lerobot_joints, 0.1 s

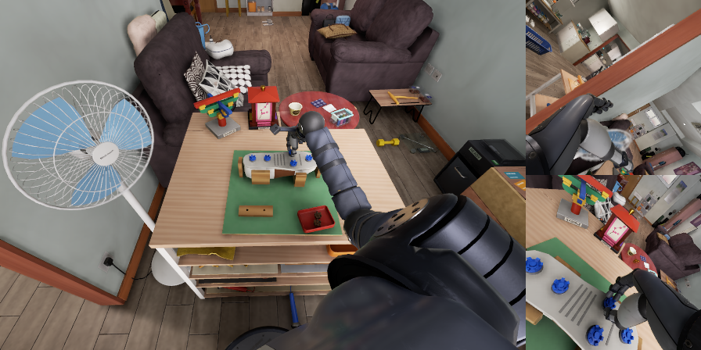R joints 16 29 15 90 14 -77 16, 544 -515 895, 0 1 -100, 85 -53 0, 17, tips 15 31 124, 24 63 125, 6 64 125, -10 43 56, -22 42 51. L joints 18 28 51 119 82 -78 68, 458 420 1292, 52 -84 13, -85 -52 3, 96, tips 15 12 123, 21 -106 124, 4 -106 125, -13 -107 122, -28 -104 102. Torso joints 759. Base. Head -37 49. Camera 112 -46 1468, 53 -40 -75, -60 -80 0
{"right_j1.pos": 15.6, "right_j2.pos": 29.2, "right_j3.pos": 15.5, "right_j4.pos": 89.5, "right_j5.pos": 14.2, "right_j6.pos": -76.7, "right_j7.pos": 16.5, "right_grip.pos": 18, "right_thumb_x.pos": 15.1, "right_thumb_y.pos": 30.9, "right_thumb_z.pos": 124.3, "right_index_x.pos": 24.2, "right_index_y.pos": 62.6, "right_index_z.pos": 125.4, "right_middle_x.pos": 5.7, "right_middle_y.pos": 63.9, "right_middle_z.pos": 125.0, "right_ring_x.pos": -10.1, "right_ring_y.pos": 42.9, "right_ring_z.pos": 55.6, "right_little_x.pos": -21.8, "right_little_y.pos": 41.7, "right_little_z.pos": 51.0, "left_j1.pos": 17.9, "left_j2.pos": 28.1, "left_j3.pos": 51.5, "left_j4.pos": 118.7, "left_j5.pos": 82.5, "left_j6.pos": -77.8, "left_j7.pos": 67.8, "left_grip.pos": 100, "left_thumb_x.pos": 15.0, "left_thumb_y.pos": 12.0, "left_thumb_z.pos": 123.1, "left_index_x.pos": 21.1, "left_index_y.pos": -105.6, "left_index_z.pos": 124.2, "left_middle_x.pos": 4.0, "left_middle_y.pos": -106.2, "left_middle_z.pos": 125.3, "left_ring_x.pos": -12.6, "left_ring_y.pos": -106.9, "left_ring_z.pos": 121.5, "left_little_x.pos": -28.2, "left_little_y.pos": -104.4, "left_little_z.pos": 102.2, "t1.pos": 758.8, "forward.pos": 0.0, "left.pos": 0.0, "turn_left.pos": 0.0, "pan.pos": -37.1, "tilt.pos": 48.7}

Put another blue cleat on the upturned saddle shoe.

{"right_j1.pos": 21.1, "right_j2.pos": 22.4, "right_j3.pos": 13.6, "right_j4.pos": 87.5, "right_j5.pos": -8.5, "right_j6.pos": -85.4, "right_j7.pos": 40.0, "right_grip.pos": 3, "right_thumb_x.pos": 16.8, "right_thumb_y.pos": 42.6, "right_thumb_z.pos": 121.6, "right_index_x.pos": 22.8, "right_index_y.pos": 55.6, "right_index_z.pos": 123.7, "right_middle_x.pos": 5.7, "right_middle_y.pos": 59.3, "right_middle_z.pos": 123.6, "right_ring_x.pos": -10.5, "right_ring_y.pos": 42.4, "right_ring_z.pos": 56.2, "right_little_x.pos": -21.1, "right_little_y.pos": 40.9, "right_little_z.pos": 51.6, "left_j1.pos": 17.9, "left_j2.pos": 28.1, "left_j3.pos": 51.3, "left_j4.pos": 118.8, "left_j5.pos": 82.3, "left_j6.pos": -77.8, "left_j7.pos": 67.9, "left_grip.pos": 100, "left_thumb_x.pos": 15.0, "left_thumb_y.pos": 12.0, "left_thumb_z.pos": 123.1, "left_index_x.pos": 21.1, "left_index_y.pos": -105.6, "left_index_z.pos": 124.2, "left_middle_x.pos": 4.0, "left_middle_y.pos": -106.2, "left_middle_z.pos": 125.3, "left_ring_x.pos": -12.6, "left_ring_y.pos": -106.9, "left_ring_z.pos": 121.5, "left_little_x.pos": -28.2, "left_little_y.pos": -104.4, "left_little_z.pos": 102.2, "t1.pos": 758.6, "forward.pos": 0.0, "left.pos": 0.0, "turn_left.pos": 0.0, "pan.pos": -37.0, "tilt.pos": 48.7}
